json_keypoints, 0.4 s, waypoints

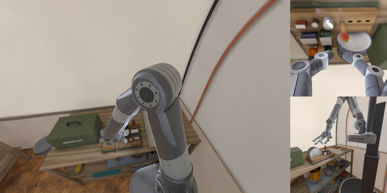R 449 232 246, 48 0 -88, 15 99 9, 20, tips 0 -23 176, 30 125 157, 0 20 178, -30 125 157. Base. Camera 22 133 960, 74 -21 -64, -27 -96 0
{"arm": {"points": [391.4, 231.4, 351.8, 445.9, 212.4, 244.8, 451.8, 251.4, 248.2], "thumb": [0.0, -22.6, 176.1], "index": [30.3, 124.8, 156.7], "middle": [0.0, 20.3, 178.2], "ring": [-30.3, 124.8, 156.8]}, "base": [0.0, 0.0, 0.000]}

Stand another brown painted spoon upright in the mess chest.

{"arm": {"points": [421.9, 86.4, 324.6, 449.4, 70.9, 207.2, 456.8, 109.6, 210.4], "thumb": [0.0, -22.9, 176.2], "index": [30.3, 125.2, 156.2], "middle": [0.0, 20.2, 178.3], "ring": [-30.3, 125.6, 156.7]}, "base": [0.1, 0.0, 0.000]}
